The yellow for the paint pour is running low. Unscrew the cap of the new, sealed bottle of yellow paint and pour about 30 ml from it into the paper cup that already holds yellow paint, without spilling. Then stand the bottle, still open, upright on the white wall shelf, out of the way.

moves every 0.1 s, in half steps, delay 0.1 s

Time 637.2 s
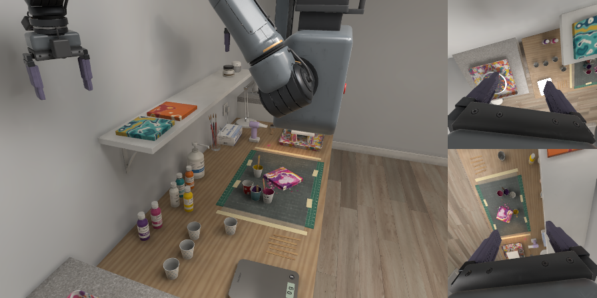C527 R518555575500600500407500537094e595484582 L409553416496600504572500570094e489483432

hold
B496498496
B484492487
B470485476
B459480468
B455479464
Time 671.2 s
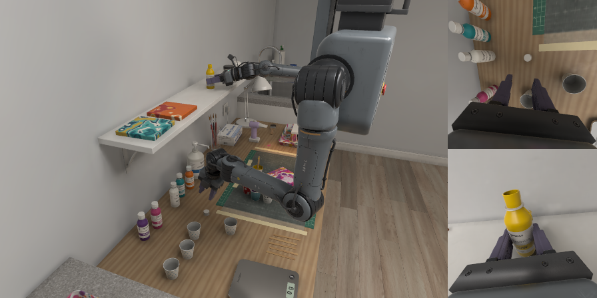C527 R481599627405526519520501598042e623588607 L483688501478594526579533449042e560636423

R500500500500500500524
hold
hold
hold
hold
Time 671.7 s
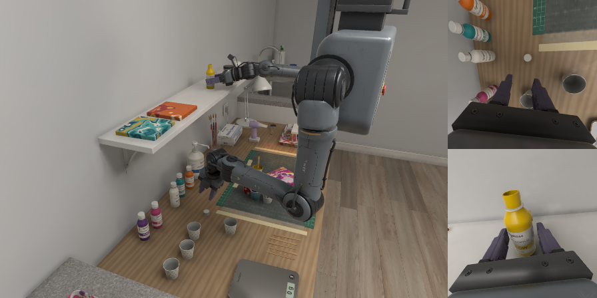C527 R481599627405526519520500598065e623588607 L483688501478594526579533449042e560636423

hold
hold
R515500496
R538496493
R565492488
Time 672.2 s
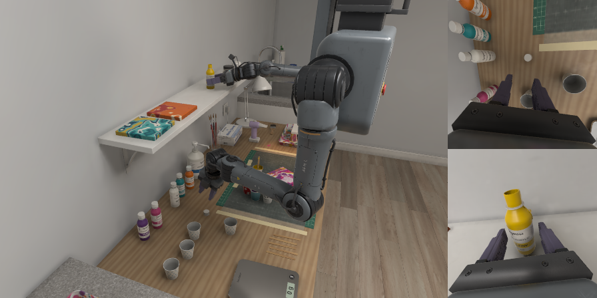C527 R484599627405526519520501598066e624587607 L483688501478594526579533449042e560636423

R588488485
R600484481
R599476480
R577478482500498500500
R551486488
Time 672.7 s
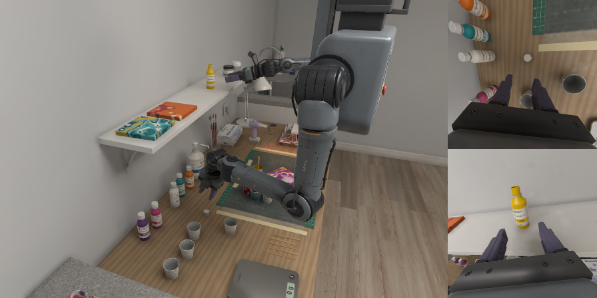C527 R508594622405526519520500598066e647570608 L484688501478594526579533449042e560636423

R526492494
hold
hold
R500500500
hold
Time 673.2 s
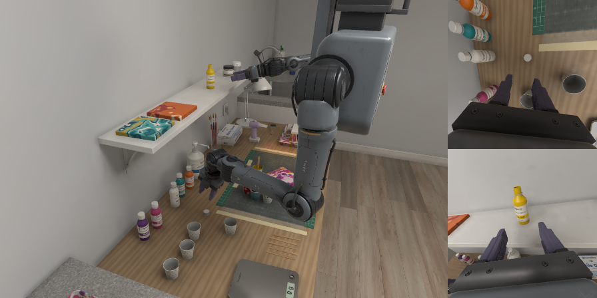C527 R513593621405526519519500598066e653559608 L483688501478594526579533449042e560636423

hold
hold
hold
hold
hold
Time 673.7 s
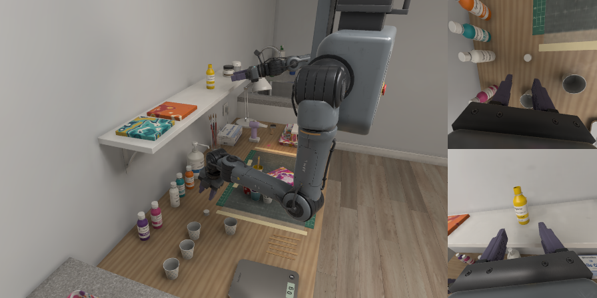C527 R513593621405526519519500598066e653559608 L483688501478594526579533449042e560636423

hold
hold
hold
hold
hold
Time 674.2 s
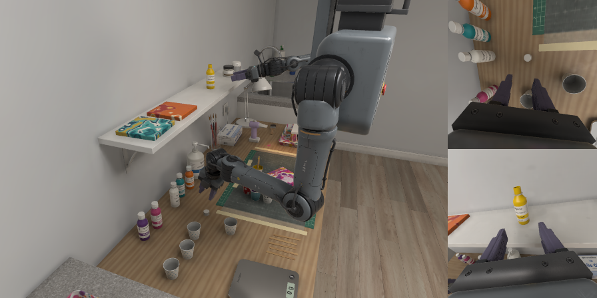C527 R513593621405526519519500598066e653559608 L483688501478594526579533449042e560636423

hold
hold
hold
hold
hold
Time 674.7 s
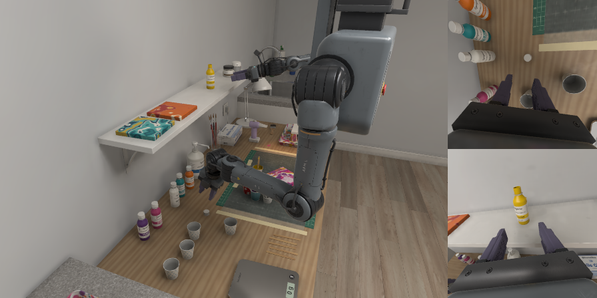C527 R513593621405526519519500598066e653559608 L483688501478594526579533449042e560636423

hold
hold
hold
hold
hold
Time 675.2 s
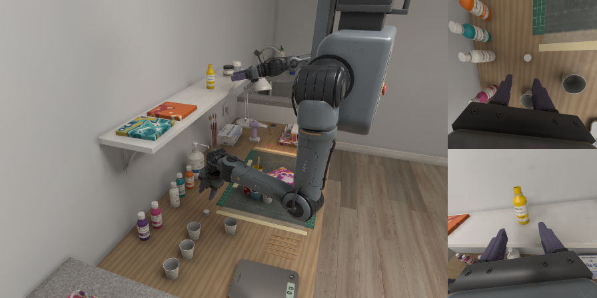C527 R513593621405526519519500598066e653559608 L483688501478594526579533449042e560636423

done
